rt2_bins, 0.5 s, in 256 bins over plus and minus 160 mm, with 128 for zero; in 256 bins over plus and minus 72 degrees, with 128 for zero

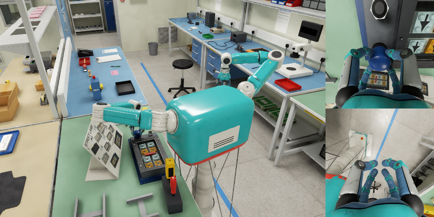R 301 -340 310, 0 0 -100, -56 -83 0, 17, tips 0 -15 123, 16 0 123, 0 15 123, -15 0 123. L 401 276 88, -1 0 -100, -83 -56 1, 38, tips 0 25 122, 25 0 121, 0 -26 122, -26 0 122. Base. Camera -822 681 1071, 76 -38 -53, -46 -89 -3

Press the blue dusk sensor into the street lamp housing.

0 128 128 128 128 128 128 221 128 128 128 128 128 128 128 128 128 128 128 128 128 128 123 128 128 128 207 128 128 128 128 128 128 128 128 128 128 128 128 128 128 128
